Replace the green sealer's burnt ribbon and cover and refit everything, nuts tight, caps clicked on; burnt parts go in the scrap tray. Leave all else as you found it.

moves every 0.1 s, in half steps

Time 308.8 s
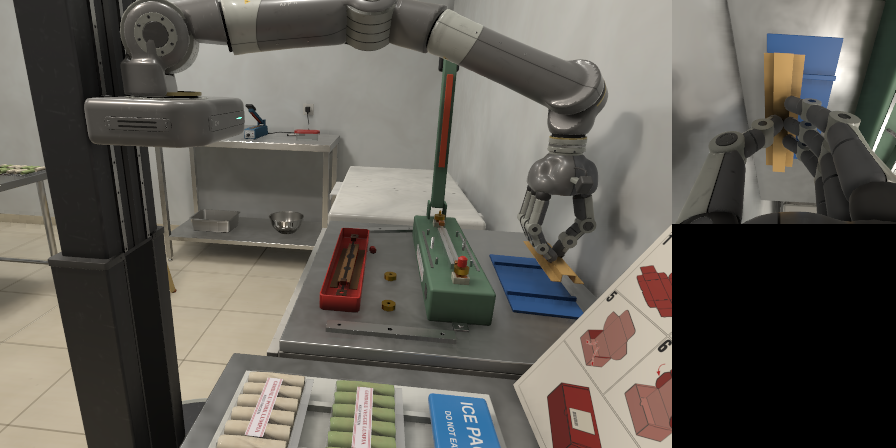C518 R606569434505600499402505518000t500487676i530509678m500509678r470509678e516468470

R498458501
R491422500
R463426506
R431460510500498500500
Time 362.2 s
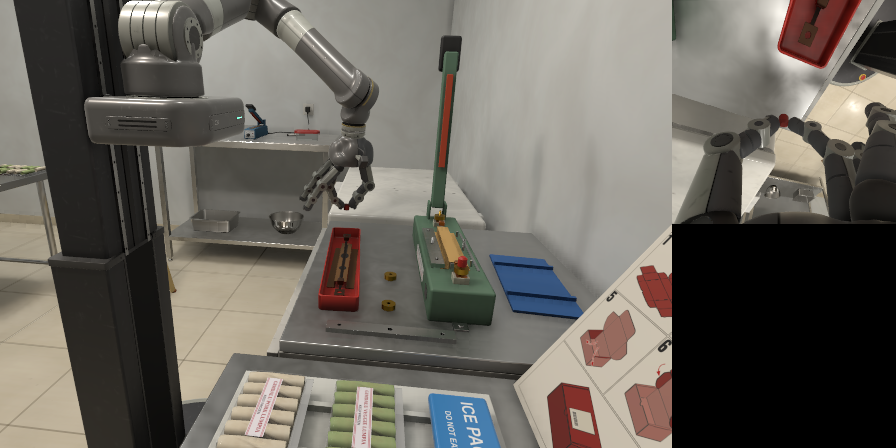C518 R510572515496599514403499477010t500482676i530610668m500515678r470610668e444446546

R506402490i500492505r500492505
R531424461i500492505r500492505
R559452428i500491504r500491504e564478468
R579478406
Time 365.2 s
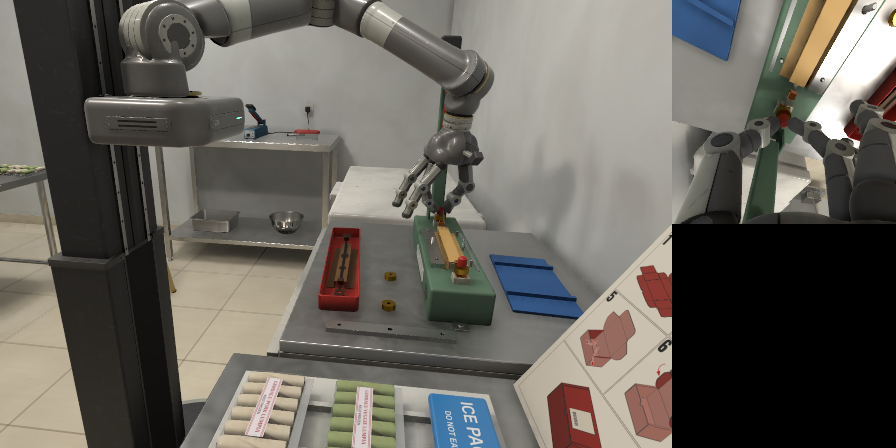C518 R563563480495599513403498477010t500482676i530595676m500515678r470595676e491453519

R498500501
hold
hold
R498502501t500514494i500506498m500478490r500506497
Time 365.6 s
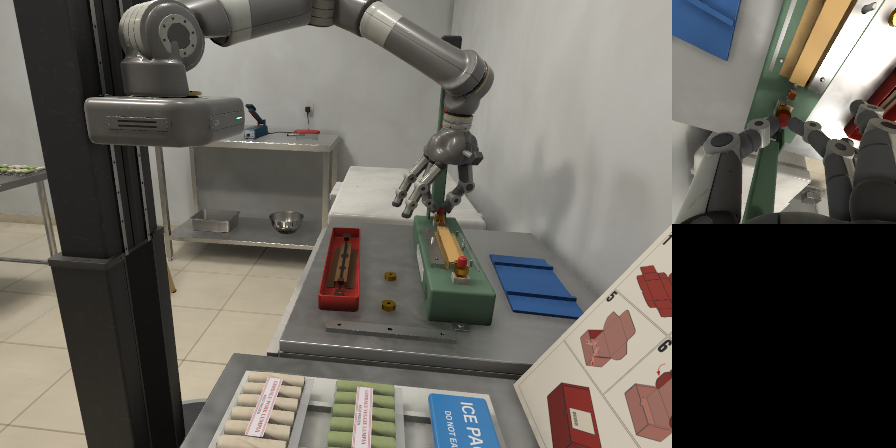C518 R563563480495599513403499477010t500482676i530595676m500515678r470595676e491453519

R500506500t500526487i500507497m500462478r500507497
R500510500t500536479i500504498m500450464r500504498
R498514501i500498500r500499501
R498518501i500496502r500496502
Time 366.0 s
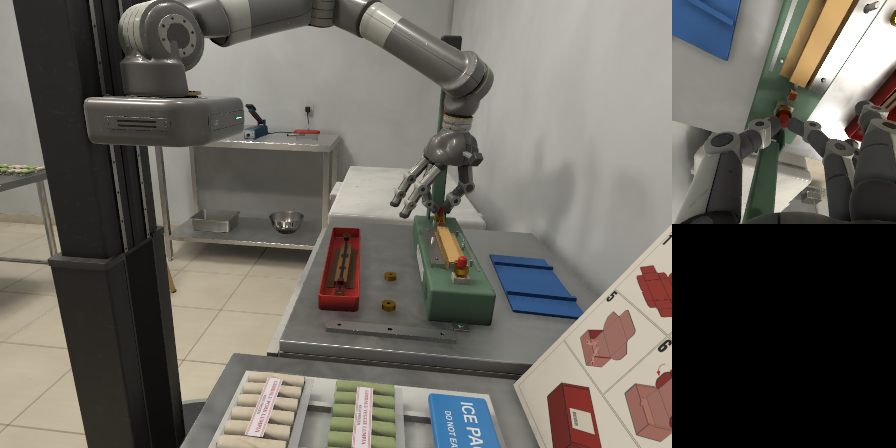C518 R563563481496599514403499477007t500484675i530600674m500514677r470600674e491453519

R498522501t500534481i500496502m500450465r500496502
R498526501r500497501
R496530502
R496528502
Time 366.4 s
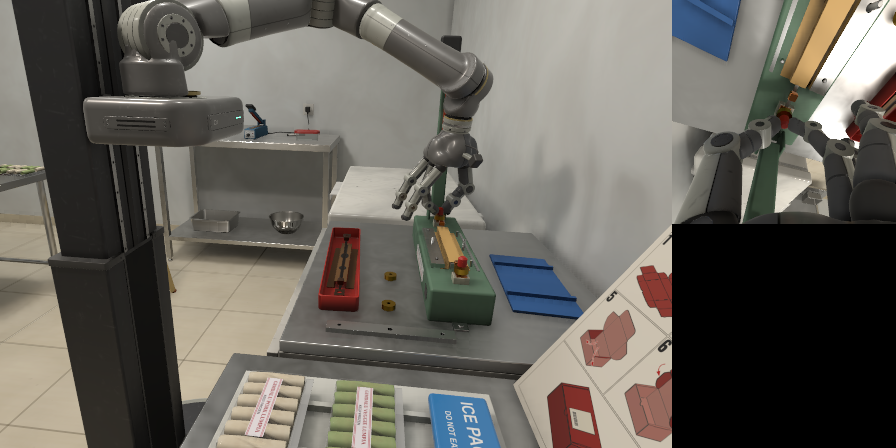C518 R564564481496599514403499477007t500484674i530596676m500514677r470595676e491454519

hold
hold
R496534502
R498538501
R498536501
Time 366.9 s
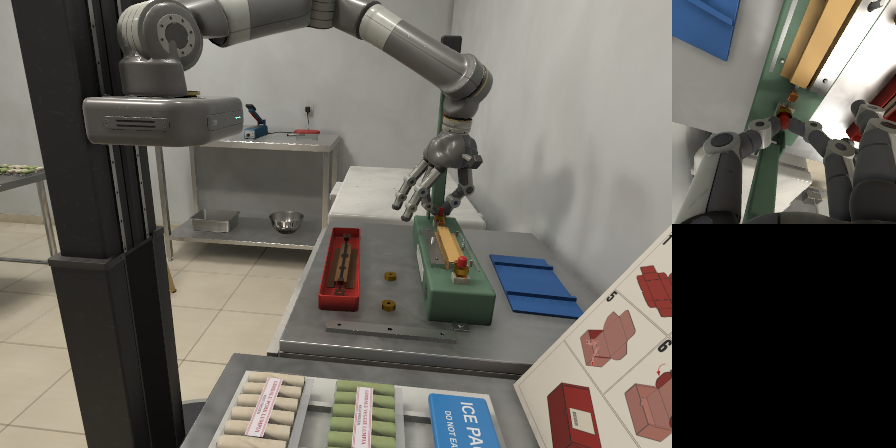C518 R564565481496599514403499477007t500484674i530596676m500515676r470595676e492454519

hold
hold
R498524501
R498512501
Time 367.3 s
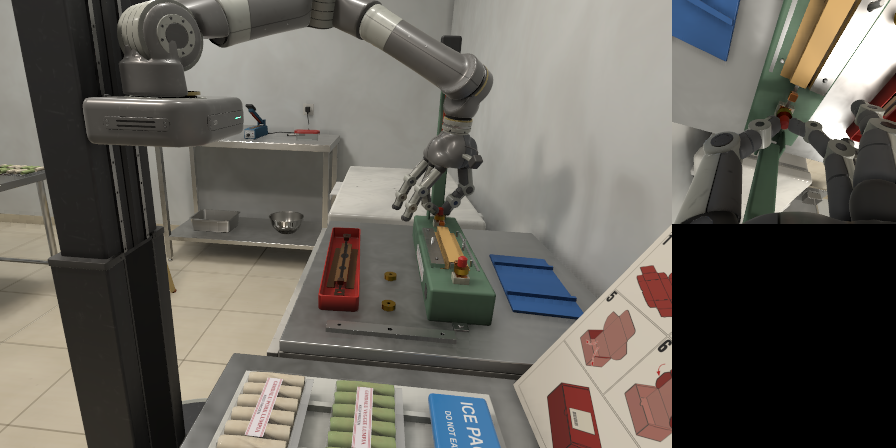C518 R564565481496599514403499477007t500484674i530596676m500514676r470595676e491454519

R497502499
R497494499
R499492498
hold
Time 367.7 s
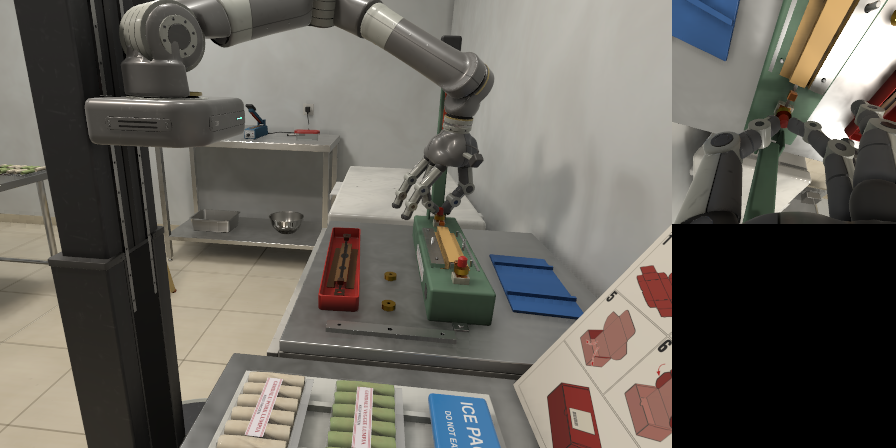C518 R563564481495599513403498477007t500483675i530596676m500514676r470595676e491453519

hold
R500498500
R500500500t500527486i500499500m500460477r500499500
R500500500t500510496m500485494r500499500
Rt500499500i500501500m500501500r500501500
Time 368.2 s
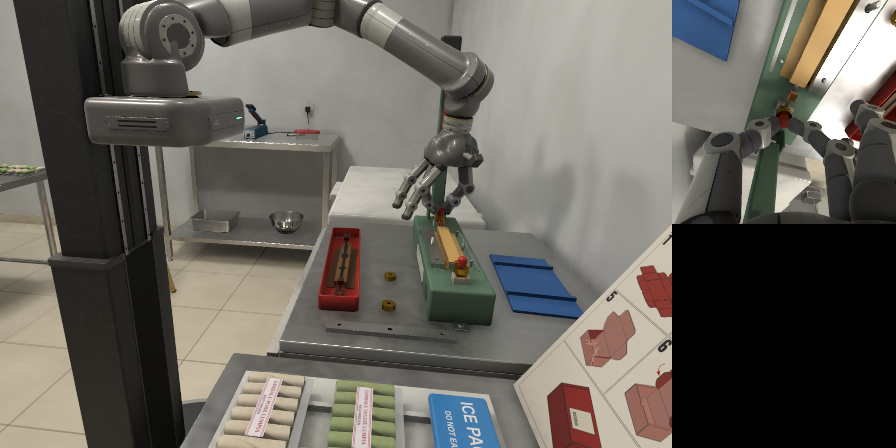C518 R564564481495599513403498477008t500483675i530595676m500515677r470594676e491453518

Rt500498500i500501500m500501500r500501500
Rt500497500m500502500
R498502501
hold
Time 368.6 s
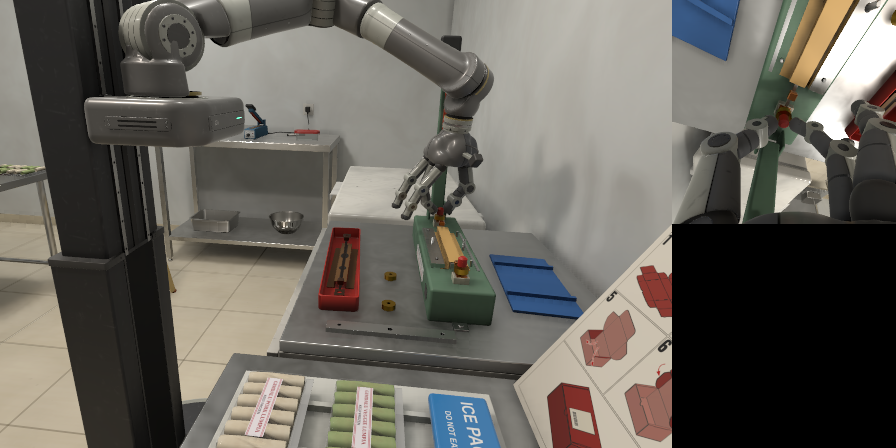C518 R563564481495599513403498477014t500480675i530596676m500517677r470596676e491453519

hold
Ri500503498m500501500r500503498
Rt500499500i500516491m500502500r500515492
Rt500498500i500517490m500503500r500517490
Ri500516490m500502501r500516490
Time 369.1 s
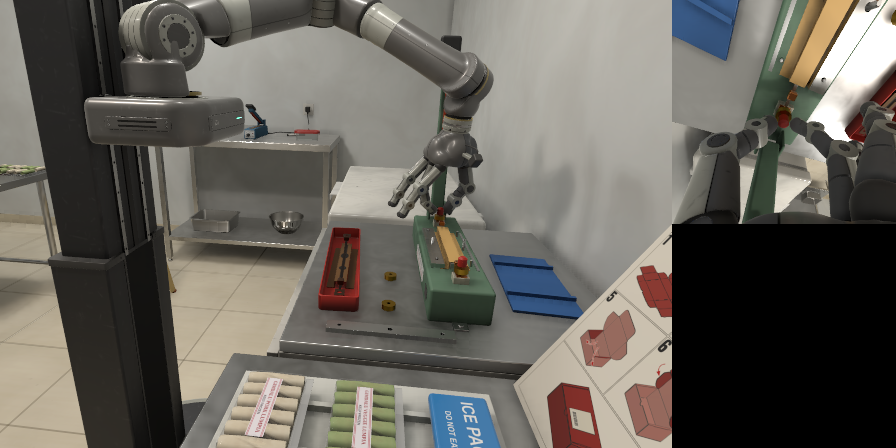C518 R563564481495599513403498477016t500479675i530605671m500519677r470605671e491453519

Ri500514490m500502501r500513491
R500494496500496500500t500503501i500512491m500498501r500513490
R494466485500480500500t500508498i500505496m500488496r500506495
R489440472499460498500t500502500i500503497m500497500r500505496
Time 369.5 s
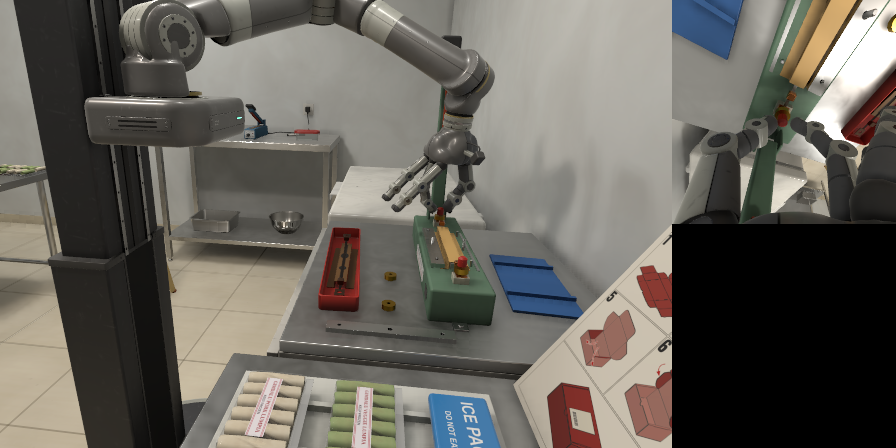C518 R563561479494599513404499470013t500480675i530623659m500517677r470622659e491450517

R481454451498434496500t500509497i500500499m500486495r500500501e498450471
R474484435496410497500t500498501i500502498m500504502r500501499
R472500427497398499500
R471500425499394498500
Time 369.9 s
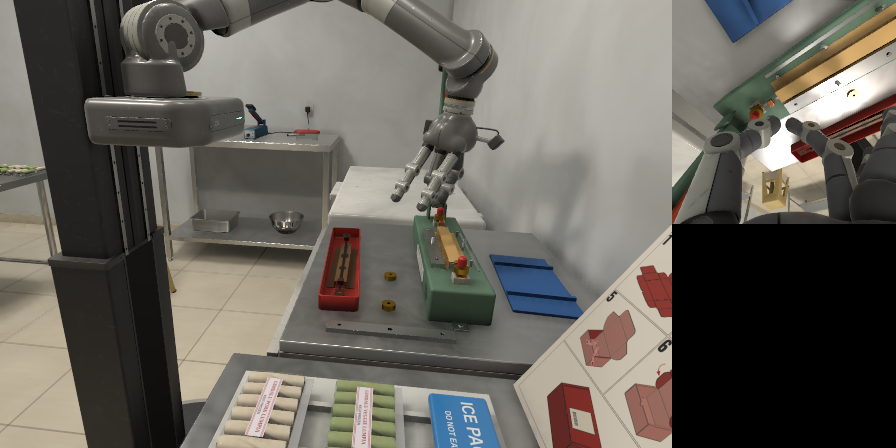C518 R558555466491599506441500420008t500482675i530624657m500514677r470624658e492439509

R468498424501394497500t500498501
R469498426501394497500
R469500426501394497500e499454444
R468500424503394496500e496454438
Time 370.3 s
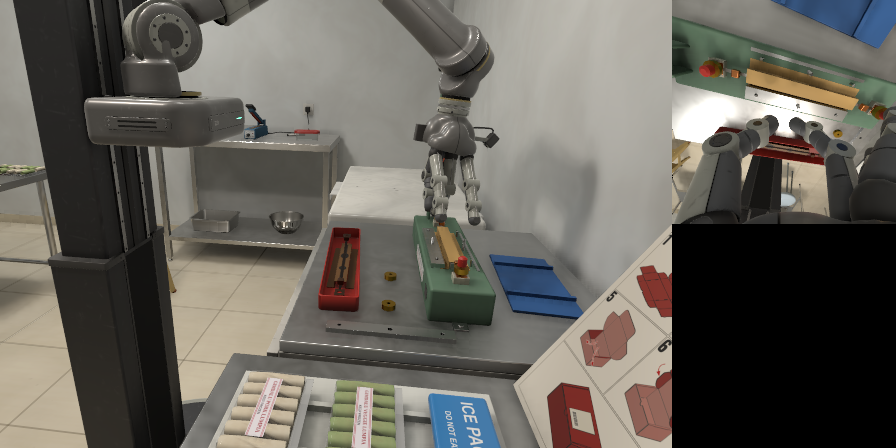C518 R552555451491600500509501400013t500480676i530625657m500517678r470624657e492428496

R469500426503396496500
R469500426502398499500
R470500428502398499500
R470500428504398498500
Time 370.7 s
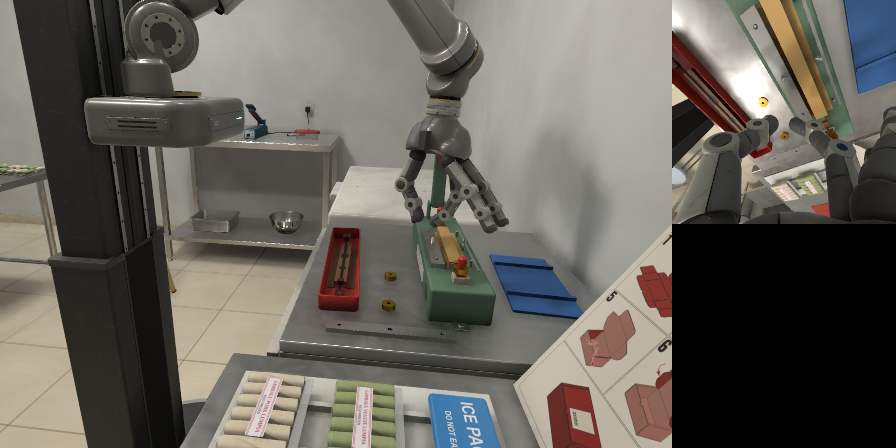C518 R544555433495600496584502445013t500480676i530625657m500517678r470624657e491418478

R470498428503400501500
R469498426503400501500
R470500427504398503500
R470500428502398504500e484484420
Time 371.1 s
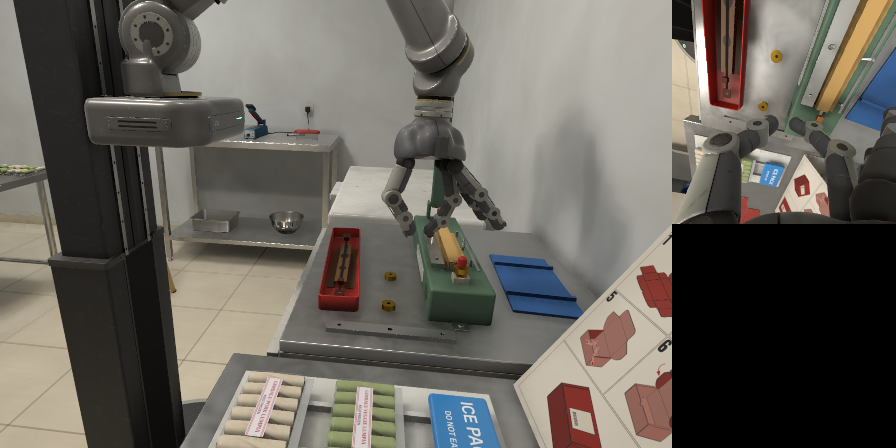C518 R538555416498600496598503521013t500480676i530625657m500517678r470624657e487411458

R470500427502400504500e483488425
R470498428502400504500e476490422
R471504425502398504500e476496422
R471512425499398503500e478502421
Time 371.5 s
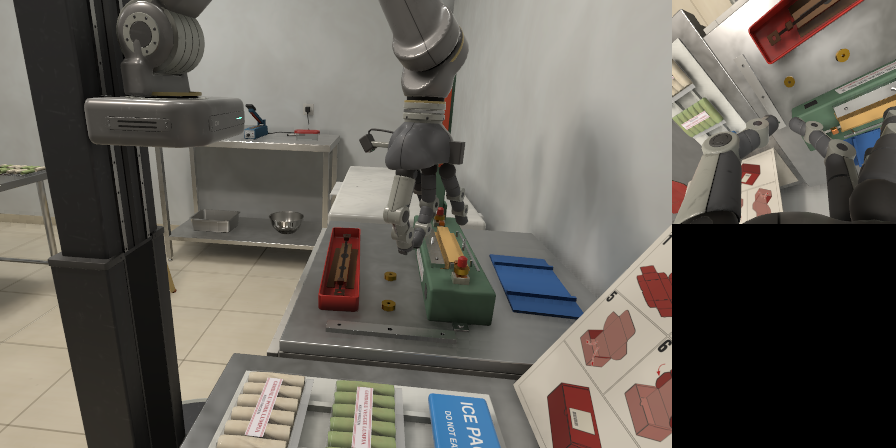C518 R531555400499600496554504584013t500480676i530625657m500517678r470624657e483409440

R476530438499414503500e491514428
R485558463499448503500
R494576485498476501500
R499580498
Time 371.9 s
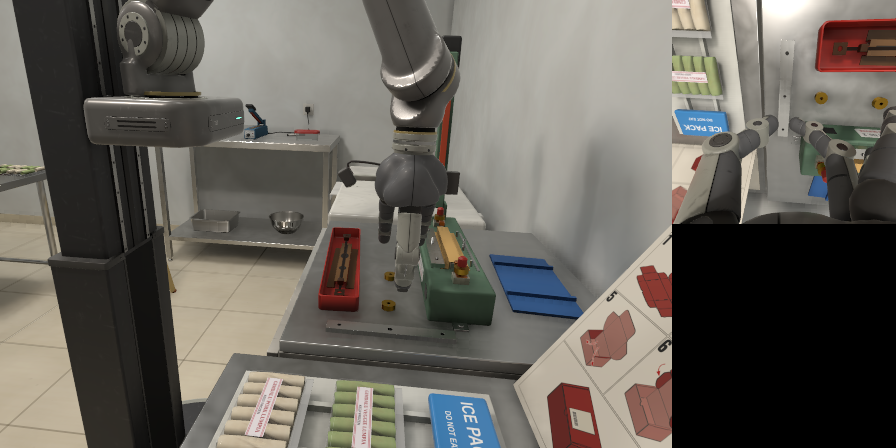C518 R527567391499600495512505599013t500480676i530625657m500517678r470624657e485415427

R498564501
R498532501
R500506500
hold
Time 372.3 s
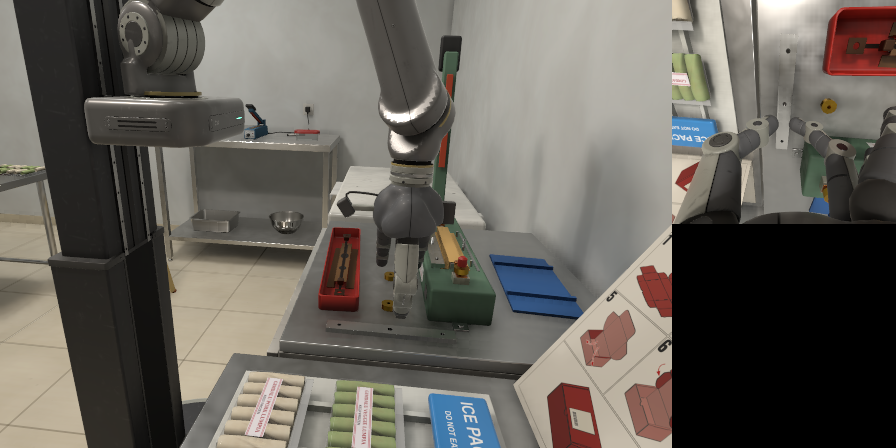C518 R527576391499600494512506599013t500480676i530625657m500517678r470624657e489421425

hold
hold
R498526501
R498548501500502500500
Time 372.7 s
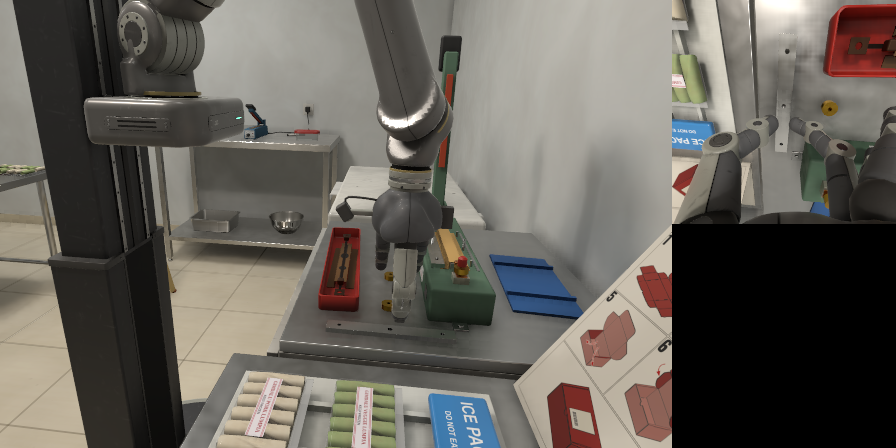C518 R527579391499600494512506599013t500480676i530625657m500517678r470624657e489422424

R498542501
R500522500t500504500m500496500
R498510501t500505500m500495500
R498506501t500505500m500495500
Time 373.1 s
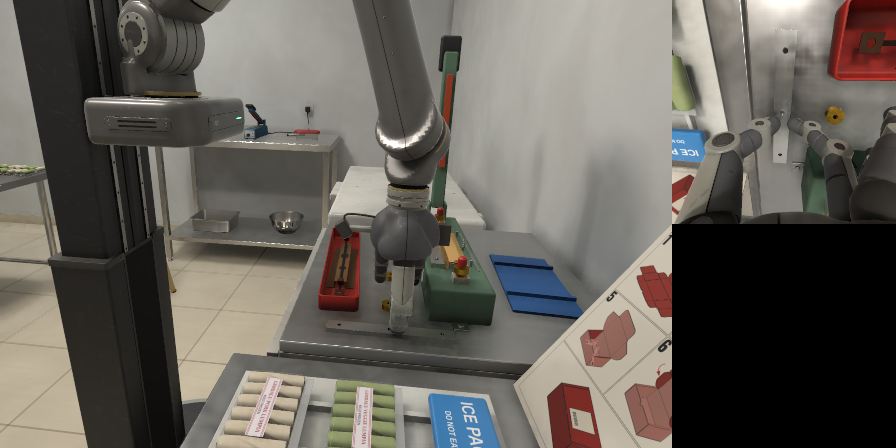C518 R527584391499600494513506599007t500484676i530625657m500514678r470624657e492427422

Rt500505500m500495500
Rt500505500m500495500
Rt500505500m500494500
Rt500513494i500497503m500480490r500497503
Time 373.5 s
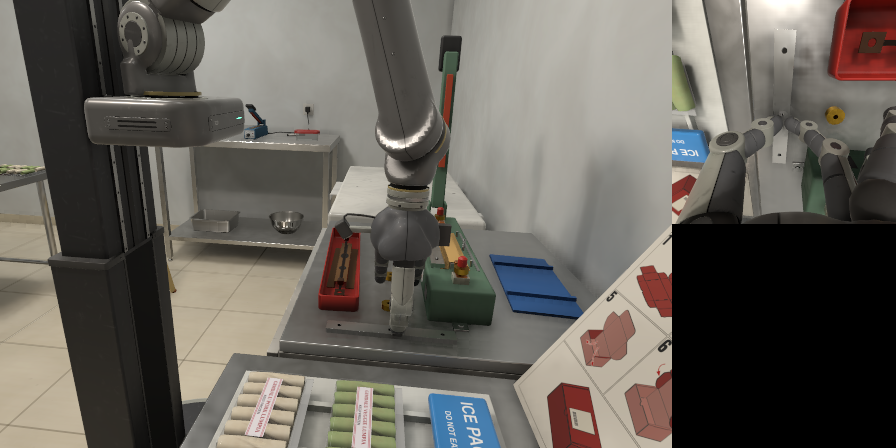C518 R527584391499600494513506599002t500486677i530625657m500511679r470624657e492427422

Rt500526485i500493506m500462475r500493506
Rt500536476i500493506m500450460r500493506
R500500500i500492506r500492506
R500494500i500492506r500492506
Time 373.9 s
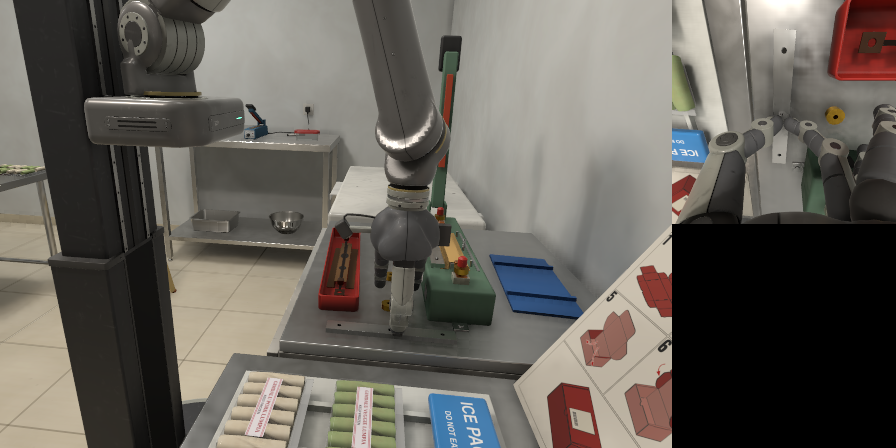C518 R527584391499600494513506599000t500486677i530617663m500510678r470617663e492427422

R500486500i500492506r500492506
R500478500i500492505r500492505
R500472500i500492505r500492505
R500462500i500492505r500492505
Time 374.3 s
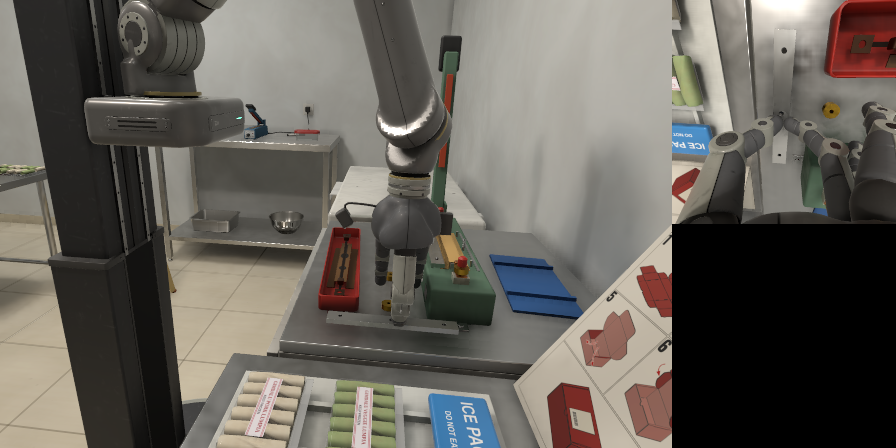C518 R527579391500600494513506599000t500486677i530606671m500510678r470606671e490424423

R500458500i500492505r500492505
R500472500
R500492500
hold
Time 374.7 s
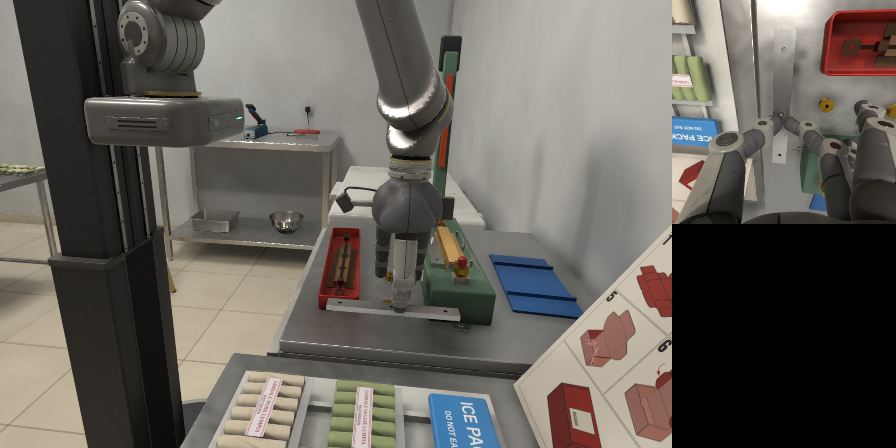C518 R527574391499600494513506599000t500486677i530599675m500510678r470599675e488420425

hold
hold
hold
hold
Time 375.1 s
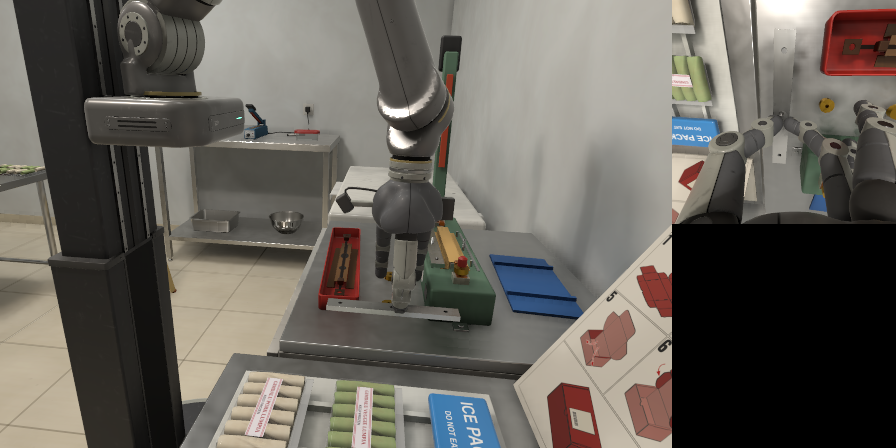C518 R527574391499600494513506599000t500486677i530599675m500510678r470599675e488420425

R500462500e483476516
R502424504500502500500e468454529
R512412518500516500500e471452543
R528426535500532500500e486466555
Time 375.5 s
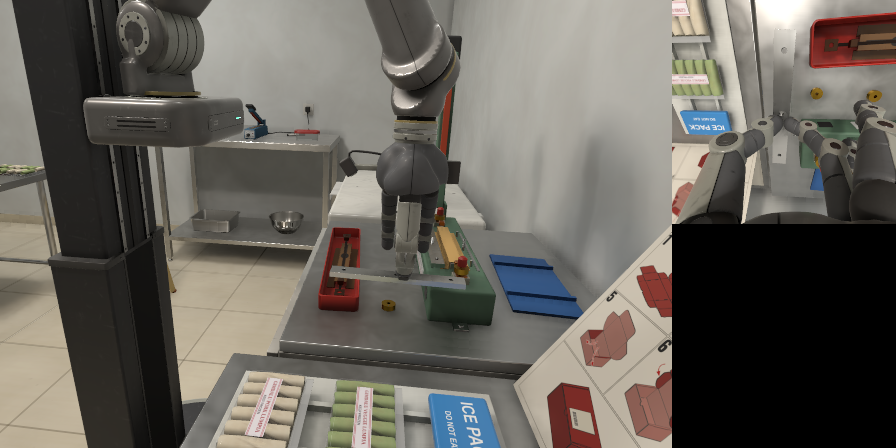C518 R529559393499600494521506598000t500486677i530599675m500510678r470599675e482412431

R552458558501554502500e514490568
R569486581501572502500e539514577
R576500591500580500500e546526582
R577500593500582500500
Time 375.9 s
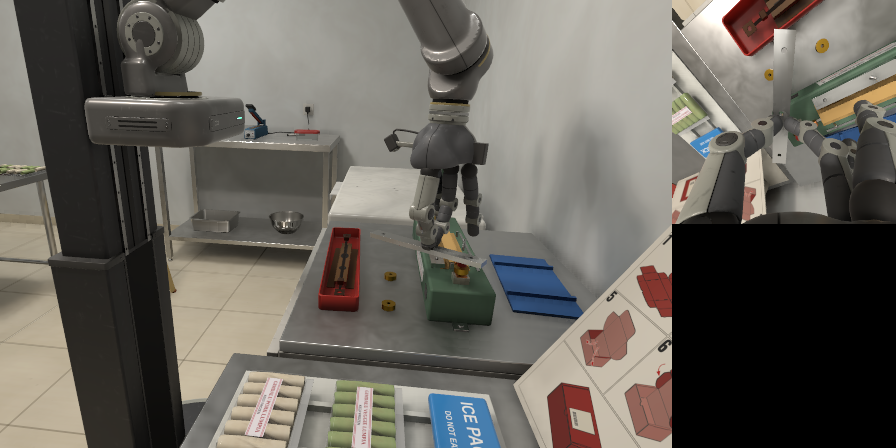C518 R544556411497600496569505572000t500486676i530599675m500510678r470599675e488413447

R575500589500582500500
R574500587500582500500
R575500589500582500500
R571502586500578500500
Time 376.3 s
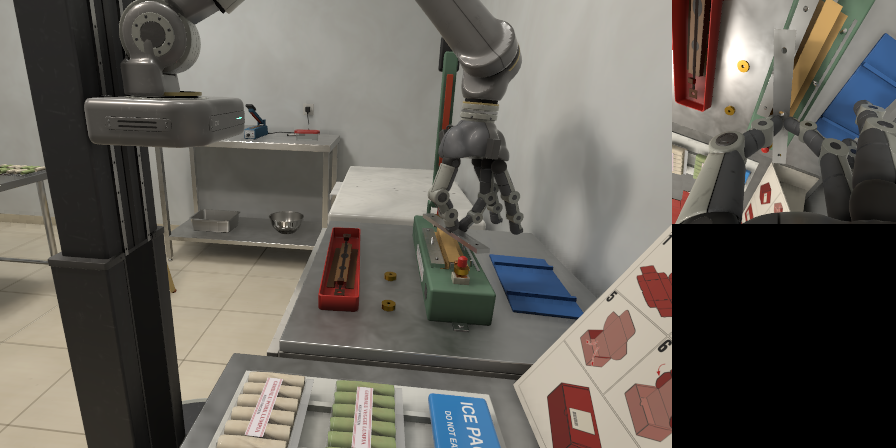C518 R558556428495600499597506524000t500486676i530599675m500510678r470599675e496421464

R558518571500564500500
R541532551501546497500
R519528524501524497500
R505516504
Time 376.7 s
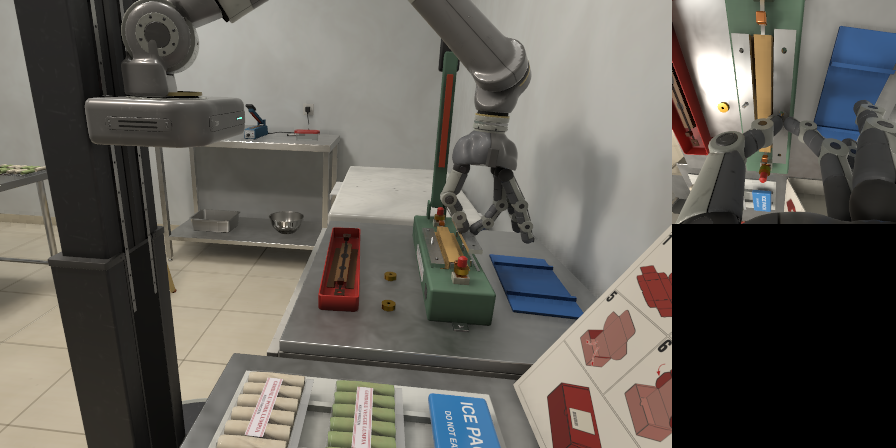C518 R568561440494600500599506488000t500486676i530599675m500510678r470599675e502430472

hold
hold
hold
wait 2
R499500498
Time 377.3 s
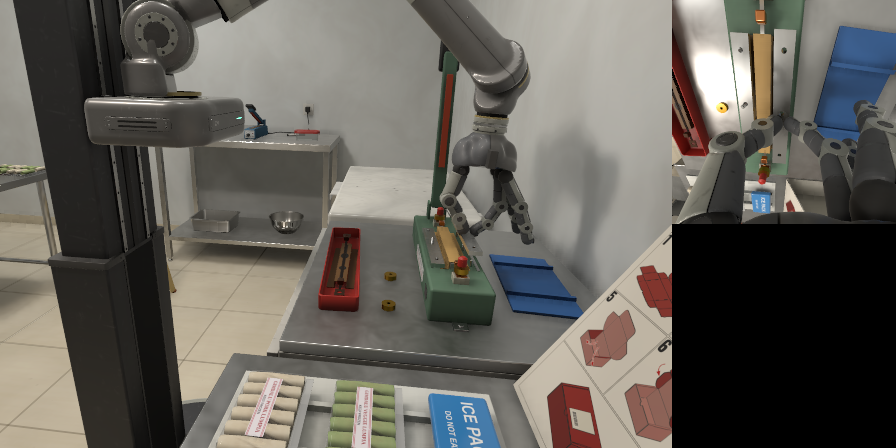C518 R568562440495600501599505488000t500486676i530599675m500510678r470599675e502430472

hold
R499504498
R499506498
R499510498
